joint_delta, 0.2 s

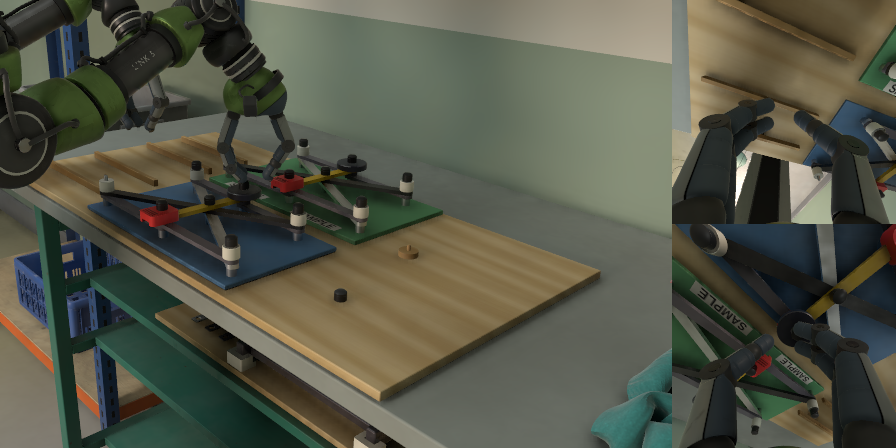R joints -12 -1 115 -29 -86 -136, 491 -190 90, 0 0 -100, -79 61 0, 22, tips 0 -20 145, 12 19 147, -12 19 146. L joints -6 3 114 37 -98 123, 476 111 106, -1 0 -100, 26 -97 0, 21, tips 0 20 145, 12 -19 146, -12 -18 146. Torso joints 681. Base. Camera -161 -1029 429, 65 66 -37, 72 -69 4

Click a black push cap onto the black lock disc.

R500498493500507504500t500500500i500500499m500500500 L500501499500500500499t500500500i500500500m500500500 B500500500
